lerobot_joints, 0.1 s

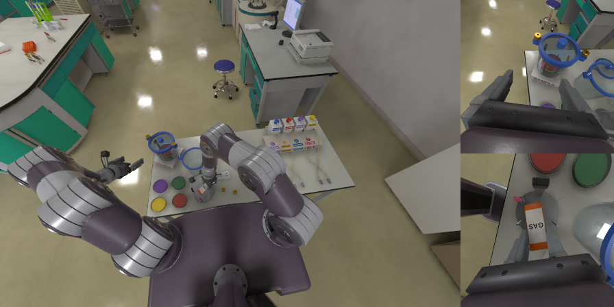R joints -35 57 33 79 54 13 41, 360 67 100, -5 18 -98, 86 50 5, 36. L joints 47 48 33 82 104 47 20, 500 432 240, 77 -21 -60, -27 -96 -1, 94. Torso joints 954. Base. Camera 11 -9 966, 52 -9 -85, -16 -99 0
{"right_j1.pos": -34.7, "right_j2.pos": 56.9, "right_j3.pos": 33.4, "right_j4.pos": 78.7, "right_j5.pos": 54.5, "right_j6.pos": 12.6, "right_j7.pos": 40.6, "right_grip.pos": 38, "left_j1.pos": 47.3, "left_j2.pos": 48.2, "left_j3.pos": 32.7, "left_j4.pos": 82.4, "left_j5.pos": 104.5, "left_j6.pos": 47.0, "left_j7.pos": 19.5, "left_grip.pos": 100, "t1.pos": 954.2, "forward.pos": 0.0, "left.pos": 0.0, "turn_left.pos": 0.0}

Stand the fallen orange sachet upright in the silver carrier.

{"right_j1.pos": -36.8, "right_j2.pos": 61.9, "right_j3.pos": 16.1, "right_j4.pos": 92.4, "right_j5.pos": 28.2, "right_j6.pos": 9.0, "right_j7.pos": 57.2, "right_grip.pos": 35, "left_j1.pos": 47.3, "left_j2.pos": 48.2, "left_j3.pos": 32.7, "left_j4.pos": 82.3, "left_j5.pos": 104.5, "left_j6.pos": 47.0, "left_j7.pos": 19.6, "left_grip.pos": 100, "t1.pos": 954.2, "forward.pos": 0.0, "left.pos": 0.1, "turn_left.pos": 0.0}
